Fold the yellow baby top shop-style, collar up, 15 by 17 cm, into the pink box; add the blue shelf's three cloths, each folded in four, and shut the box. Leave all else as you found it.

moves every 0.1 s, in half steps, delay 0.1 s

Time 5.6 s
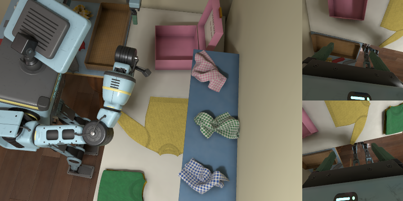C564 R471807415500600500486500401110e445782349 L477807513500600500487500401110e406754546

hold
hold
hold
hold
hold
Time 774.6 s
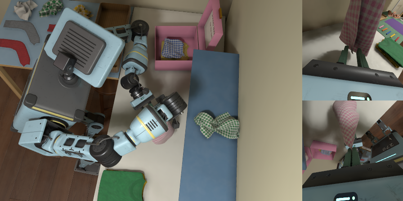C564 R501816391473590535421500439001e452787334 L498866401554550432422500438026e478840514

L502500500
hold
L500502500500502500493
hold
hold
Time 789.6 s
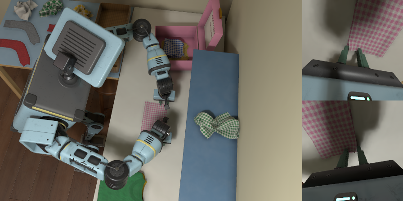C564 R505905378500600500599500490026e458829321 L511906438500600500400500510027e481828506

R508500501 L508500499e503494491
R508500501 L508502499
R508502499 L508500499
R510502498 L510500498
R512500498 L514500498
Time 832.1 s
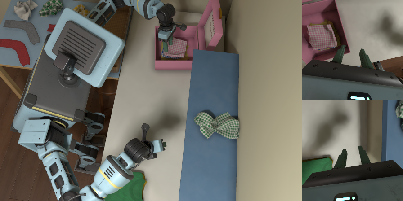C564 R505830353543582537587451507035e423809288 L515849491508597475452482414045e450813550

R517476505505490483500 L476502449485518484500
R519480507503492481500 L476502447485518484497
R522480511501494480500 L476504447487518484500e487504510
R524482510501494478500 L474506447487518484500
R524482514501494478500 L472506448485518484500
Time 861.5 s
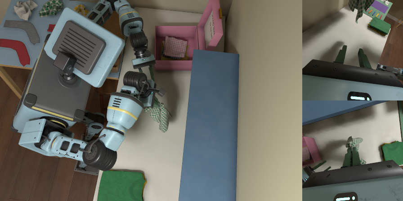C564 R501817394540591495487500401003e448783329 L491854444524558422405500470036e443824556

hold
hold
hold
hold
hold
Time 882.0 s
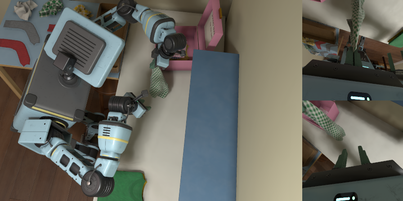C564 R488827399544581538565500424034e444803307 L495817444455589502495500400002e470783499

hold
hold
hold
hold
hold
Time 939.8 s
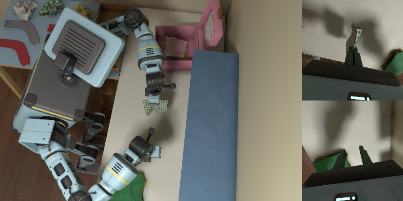C564 R496857350523596514597479487040e429818290 L499858422500600500493500400003e476793496

L521472572e482490557
L524472575500498500500
L526470575
L526472577502498500500
L524474579502496500500
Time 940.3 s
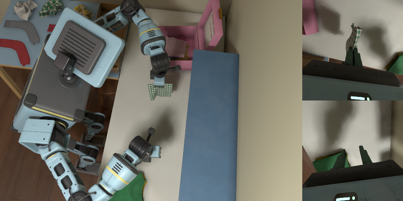C564 R496857350523596514597479487040e429818290 L506850441500600499495499400003e471792512

L524476579e477500550
L524478577e477500546
L524480577500498502500e478504544
L524486575e480508542
L523490571500496500500e481508537
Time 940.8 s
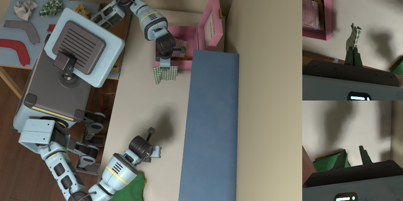C564 R496857350523596514597479487040e429818290 L511845461500600500497500400003e466793523

L521494570e481510535
L521496572e481510533
L521498572
L521500574
L522502578502498500500
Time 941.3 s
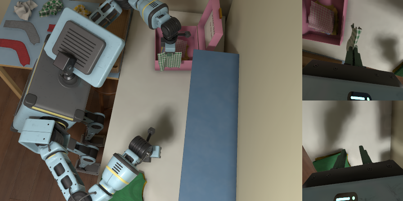C564 R496857350523596514597479487040e429818290 L518843482500600499499499400003e460797534

L524502577
L521500574
L521502568e488506516
L517504558e488504514
L513502545500498500500e493504509
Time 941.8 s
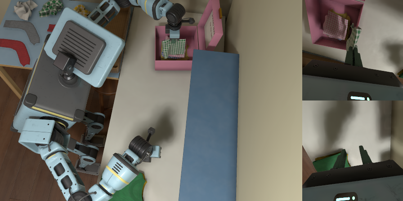C564 R496857350523596514597479487040e429818290 L524844502500600500500500400003e457800539

L509504533
L505512519
L502520512
L501528506
L501532504
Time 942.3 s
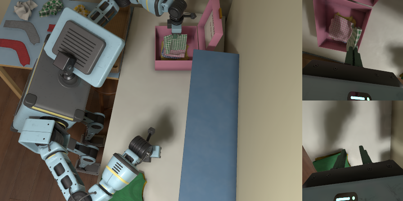C564 R496857350523596514597479487040e429818290 L525847509500600500500500400003e456802541

L501530504
L501524504
L500514502
hold
hold
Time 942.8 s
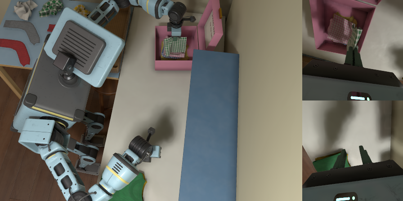C564 R496857350523596514597479487040e429818290 L525853510500600500500500400003e456805542

hold
hold
hold
L502512498
L502524498
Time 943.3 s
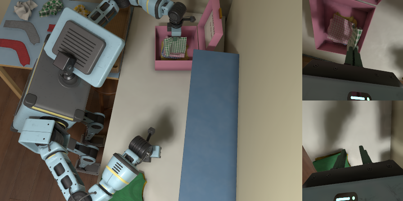C564 R496857350523596514597479487040e429818290 L525853510500600500500500400003e456805542

L502534500
L502538502
L500542510496500501500e495512509
L499544518492500499500
L501542530492500499500
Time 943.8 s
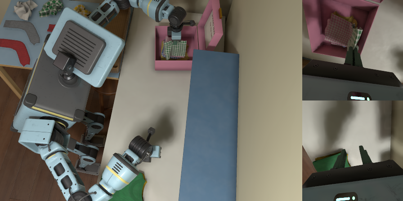C564 R496857350523596514597479487040e429817290 L525863511500600498500498400003e455809544

L502540540494500501500
L502536542496500501500
L502534538496500499500
L502532536496500499500
L501530534494500501500
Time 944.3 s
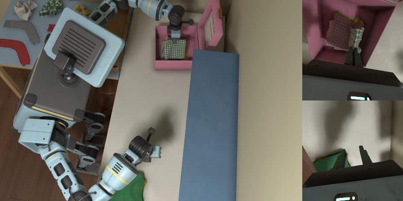C564 R496857350523596514597479487040e429817290 L526873521500600493500493400003e452814548

L501530534494500501500
L502530536494500499500
L501530534494500499500
L503528532494500499500
L503528530494500501500
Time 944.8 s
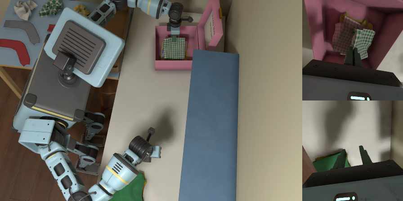C564 R496857350523596514597479487040e429817290 L526881530500599487500487401003e450819551

Re502500500 L503526530494500501500e500506500
L502522526494500501500
L501518520496500499500
L500512510
hold
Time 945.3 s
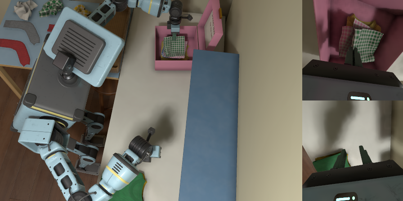C564 R496857350523596514597479487040e429818290 L526887537500598483500483402003e450821551

hold
hold
hold
L501504504
L501508506
L501508506
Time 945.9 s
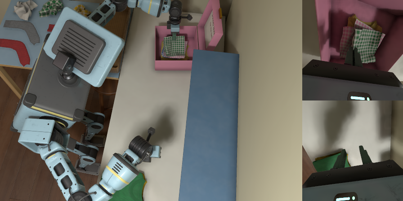C564 R496857350523596514597479487040e429818290 L526888538501599483500483401003e450821551

L499508508500500500506
L499506508502500502500
L499504508504500501513
L501502508506500499500
L501502508506500499508
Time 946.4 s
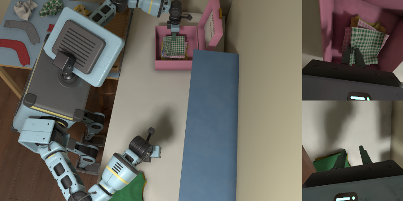C564 R496857350523596514597479487040e429818290 L526889539500599484500484401016e451821551

L499500508506500499500
L499500508506500501508
L501502508506500501500
L501502508506500499500
L500502512506500499500
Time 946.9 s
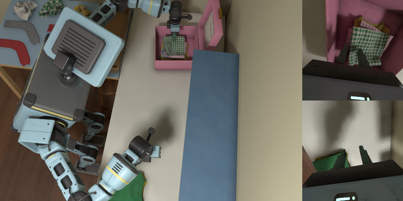C564 R496857350523596514597479487040e429818290 L526890542500600490500490400032e451821551

L498500516
L501500518504500501500
L501502518506500501500
L500502514
L500498512504500499500
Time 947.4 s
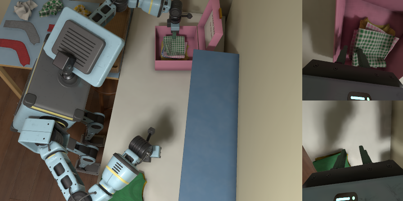C564 R496857350523596514597479487040e429818290 L526890546500600495500495400032e451821551

L501488506504500499500
L500478500504500499500
L500464498504500499500
L500452498
L499446496504500499500e498476498
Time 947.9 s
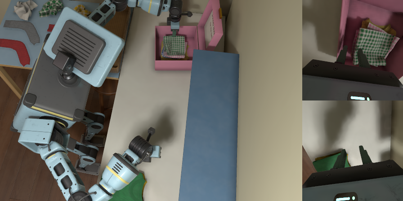C564 R496857350523596514597479487040e429818290 L526884547500600498500498400032e450819551

L499448494504500499506e500476498
L500454488e503478495
L501458482500500500511e503484495
Re496494501 L502460471
L504460461500500500505
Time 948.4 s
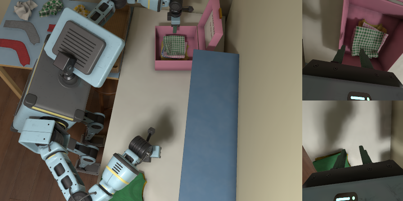C564 R496857350523596514597479487040e429818290 L527871544500600500500500400044e450814550

L505458453
L505462451500500502506
L505466453
L504470457500500500505
L505474465
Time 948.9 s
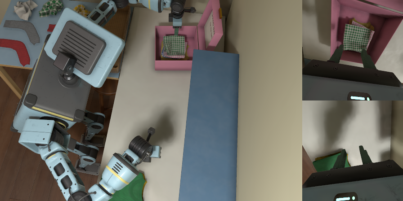C564 R496857350523596514597479487040e429817290 L528861531500600500500500400060e453810547

L502480473
L502490486
hold
hold
hold
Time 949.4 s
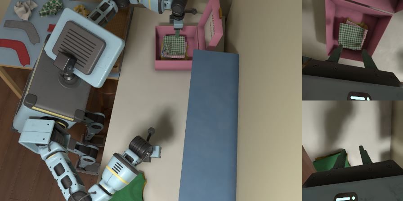C564 R496857350523596514597479487040e429817290 L529858526500600500500500400060e454808545

L504482499500500490497
L510462500499500478496e476490518
L512446500500500474500e470486519
L512442500500500474497e474488516
L514438498500500476500e482500513
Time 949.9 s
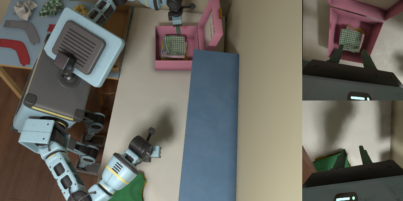C564 R496857350523596514597479487040e429817290 L531848526518598500500500400053e449806549

L514434500500500476500
L514438500500500476500
L516440500498500474500e487504510
L520446501498500472500e491508509
L526450500500500472497e493508507
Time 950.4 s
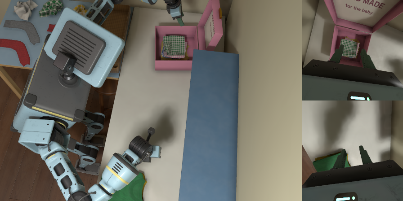C564 R496857350523596514597479487040e429817290 L535833527538593500500500400053e446806551

L532450499500500472500e500506502
L536452498500500474500
L538452500500500472500
L538452500500500472500
L536456500500500472500
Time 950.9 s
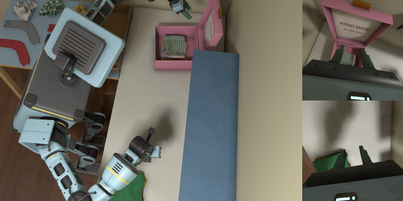C564 R496857350523596514597479487040e429817290 L544819526561580500500500400050e446807551

L536462498500500472500
L530468499500500472500
L522474501500500474500
L512486500502500484500
hold
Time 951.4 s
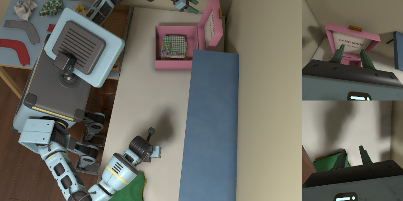C564 R496857350523596514597479487040e429817290 L552810527578562500500500400050e445809552

L500500498500500498500
hold
hold
L518504501500500502506
L536508500501500504512
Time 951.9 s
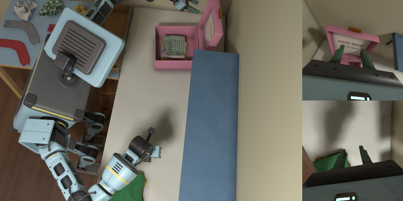C564 R496857350523596514597479487040e429817290 L552810527579561500500500400051e444809553

L550510498501500506500
L557510499499500506505e539484464
L563510500e546482457
L565512500501500504506
L561514499501500504500
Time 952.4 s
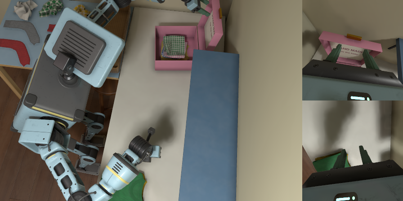C564 R496857350523596514597479487040e429817290 L567813527576565500500500400072e454806544

L557510499501500504506
L547508501501500504500
L534504499501500504500
L518502499
hold
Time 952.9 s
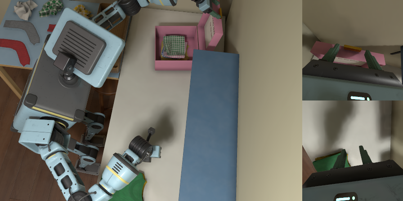C564 R496857350523596514597479487040e429817290 L580816526573569500500500400079e467804528

hold
L498500502
hold
L506506499
L512510500
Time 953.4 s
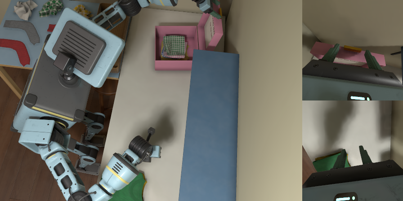C564 R496857350523596514597479487040e429817290 L580816527573568500500500400079e467804529

L516514500
L516514500500500500497
L514514500
L510510500
L506506499
